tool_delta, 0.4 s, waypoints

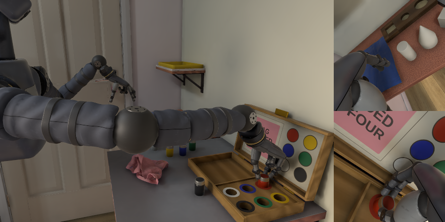R 298 378 642, 0 100 0, 96 0 29, 21, tips 15 28 124, 24 62 126, 6 66 125, -10 43 56, -22 42 51. L -235 266 1204, 0 100 0, -96 0 -29, 96, tips 15 12 123, 23 -106 124, 6 -106 125, -10 -40 67, -21 -39 60. Base. Camera 1216, 0 26 96, 100 0 0

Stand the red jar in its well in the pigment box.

R502502499500500500486t500510497i499498499m500493498r500500500l501499501 L500500500t500500500i500500500m500500500r500500500l500500500 B500500500
